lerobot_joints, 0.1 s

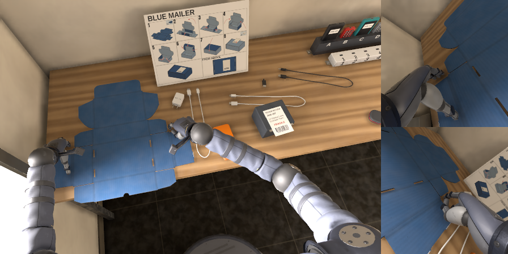R joints 41 12 -47 85 18 -74 32, 613 -30 812, 1 0 -100, 97 24 1, 0, tips 33 78 95, 29 110 121, 5 40 64, -10 38 59, -22 38 55. L joints 62 43 -63 54 62 -53 3, 691 408 820, -9 11 -99, -99 10 10, 96, tips 15 12 123, 21 -106 124, 4 -106 125, -13 -107 122, -28 -104 102. Torso joints 674. Base. Camera 189 93 1777, 42 -16 -89, -37 -93 -1
{"right_j1.pos": 41.0, "right_j2.pos": 11.8, "right_j3.pos": -46.6, "right_j4.pos": 84.8, "right_j5.pos": 17.8, "right_j6.pos": -73.7, "right_j7.pos": 31.8, "right_grip.pos": 0, "right_thumb_x.pos": 33.2, "right_thumb_y.pos": 77.9, "right_thumb_z.pos": 94.5, "right_index_x.pos": 29.1, "right_index_y.pos": 109.9, "right_index_z.pos": 121.3, "right_middle_x.pos": 5.3, "right_middle_y.pos": 40.0, "right_middle_z.pos": 63.7, "right_ring_x.pos": -10.1, "right_ring_y.pos": 37.9, "right_ring_z.pos": 58.8, "right_little_x.pos": -22.1, "right_little_y.pos": 37.5, "right_little_z.pos": 55.0, "left_j1.pos": 62.2, "left_j2.pos": 42.7, "left_j3.pos": -62.9, "left_j4.pos": 54.4, "left_j5.pos": 62.0, "left_j6.pos": -53.3, "left_j7.pos": 2.7, "left_grip.pos": 100, "left_thumb_x.pos": 15.1, "left_thumb_y.pos": 12.0, "left_thumb_z.pos": 123.1, "left_index_x.pos": 21.1, "left_index_y.pos": -105.7, "left_index_z.pos": 124.2, "left_middle_x.pos": 4.0, "left_middle_y.pos": -106.2, "left_middle_z.pos": 125.3, "left_ring_x.pos": -12.5, "left_ring_y.pos": -106.9, "left_ring_z.pos": 121.5, "left_little_x.pos": -28.1, "left_little_y.pos": -104.4, "left_little_z.pos": 102.2, "t1.pos": 674.1, "forward.pos": 0.0, "left.pos": 0.0, "turn_left.pos": 0.0}

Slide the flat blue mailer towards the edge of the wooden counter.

{"right_j1.pos": 40.9, "right_j2.pos": 11.7, "right_j3.pos": -46.7, "right_j4.pos": 84.1, "right_j5.pos": 17.8, "right_j6.pos": -73.0, "right_j7.pos": 31.6, "right_grip.pos": 0, "right_thumb_x.pos": 33.3, "right_thumb_y.pos": 78.1, "right_thumb_z.pos": 94.8, "right_index_x.pos": 29.1, "right_index_y.pos": 109.8, "right_index_z.pos": 121.4, "right_middle_x.pos": 5.3, "right_middle_y.pos": 40.0, "right_middle_z.pos": 63.6, "right_ring_x.pos": -10.2, "right_ring_y.pos": 37.9, "right_ring_z.pos": 58.7, "right_little_x.pos": -21.4, "right_little_y.pos": 36.9, "right_little_z.pos": 55.5, "left_j1.pos": 61.8, "left_j2.pos": 42.4, "left_j3.pos": -62.9, "left_j4.pos": 54.0, "left_j5.pos": 62.0, "left_j6.pos": -52.8, "left_j7.pos": 2.5, "left_grip.pos": 100, "left_thumb_x.pos": 15.1, "left_thumb_y.pos": 12.0, "left_thumb_z.pos": 123.1, "left_index_x.pos": 21.1, "left_index_y.pos": -105.7, "left_index_z.pos": 124.2, "left_middle_x.pos": 4.0, "left_middle_y.pos": -106.2, "left_middle_z.pos": 125.3, "left_ring_x.pos": -12.5, "left_ring_y.pos": -106.9, "left_ring_z.pos": 121.5, "left_little_x.pos": -28.1, "left_little_y.pos": -104.4, "left_little_z.pos": 102.2, "t1.pos": 674.1, "forward.pos": 0.0, "left.pos": 0.0, "turn_left.pos": 0.0}
